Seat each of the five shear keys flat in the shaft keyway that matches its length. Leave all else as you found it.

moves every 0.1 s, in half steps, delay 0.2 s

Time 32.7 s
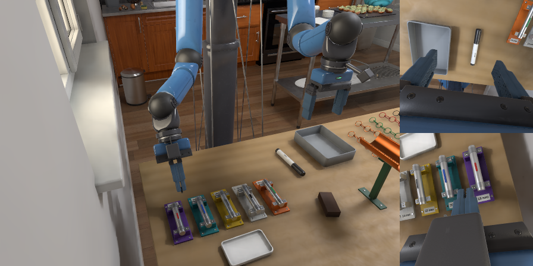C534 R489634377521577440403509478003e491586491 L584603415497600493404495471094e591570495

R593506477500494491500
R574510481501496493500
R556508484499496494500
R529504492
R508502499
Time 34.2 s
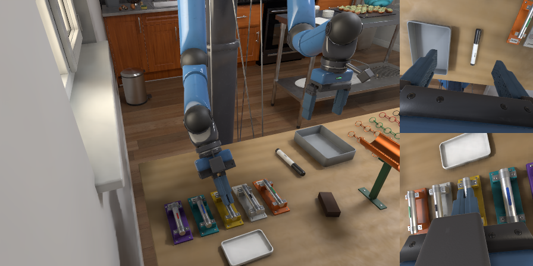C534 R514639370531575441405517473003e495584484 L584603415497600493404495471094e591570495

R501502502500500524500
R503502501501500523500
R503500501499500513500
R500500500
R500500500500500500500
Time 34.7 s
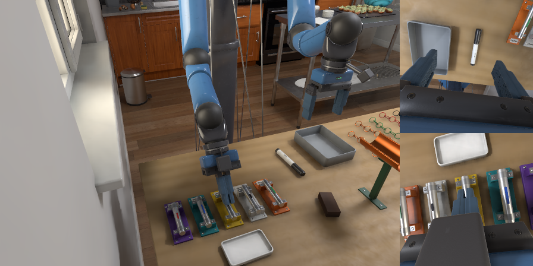C534 R514640370517579441404500473003e497584484 L584603415497600493404495471094e591570495

hold
hold
R500500500500500500512
hold
hold
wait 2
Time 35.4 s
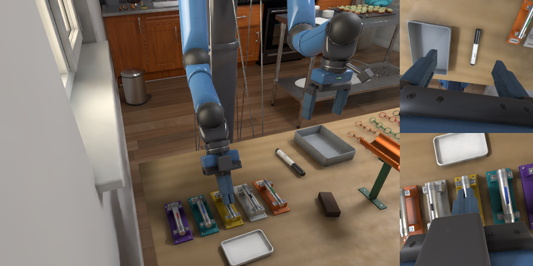C534 R514640370516579441404500473003e497584484 L584603415497600493404495471094e591570495

hold
hold
hold
R497478512
R492456527500500500527
R487442545
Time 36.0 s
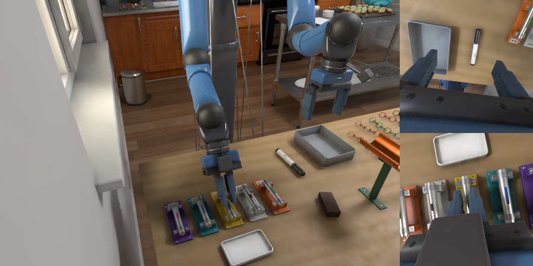C534 R514638371517579441404500473015e497584485 L584603415497600493404495471094e591570495

R484436557500500500540
R479438568500500500540
R481444572500500500540
R482460564500500500540
R485476550502500499540
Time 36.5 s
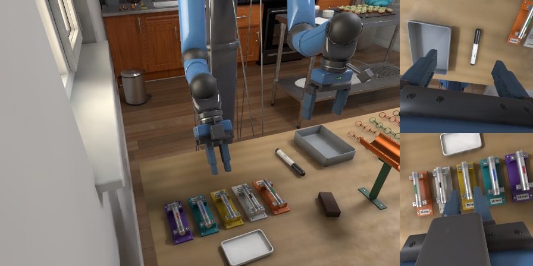C534 R509622387516579440404500473040e495587501 L584603415497600493404495471094e591570495

R490490528502500499540
hold
R500500500
hold
hold
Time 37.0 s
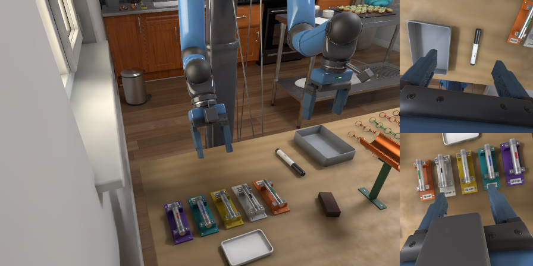C534 R507619394517579441404500473086e494588507 L584603415497600493404495471094e591570495

hold
hold
hold
hold
hold
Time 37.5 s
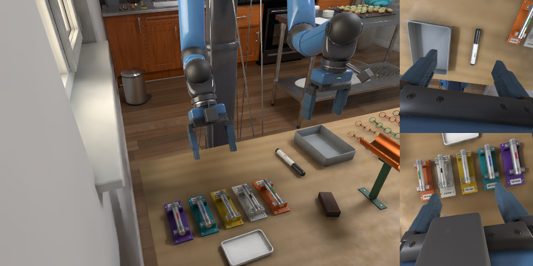C534 R507618394517579441404500473094e494588507 L584603415497600493404495471094e591570495

hold
hold
hold
hold
hold
